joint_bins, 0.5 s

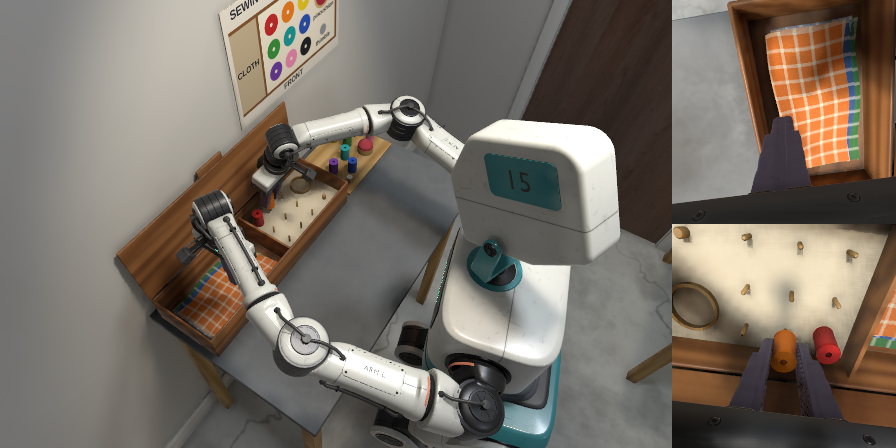R joints 105 23 -99 67 -89 84 -123, 632 -170 91, 25 -6 -97, 24 97 0, 27. L joints 104 8 -89 45 99 -102 -65, 591 95 131, 0 0 -100, 97 -24 0, 0. Torso joints 205. Base. Camera 200 529 1107, 19 -55 -81, -94 -34 1

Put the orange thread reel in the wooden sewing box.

125 129 127 130 126 124 130 47 128 128 128 128 128 128 128 0 128 128 128 128
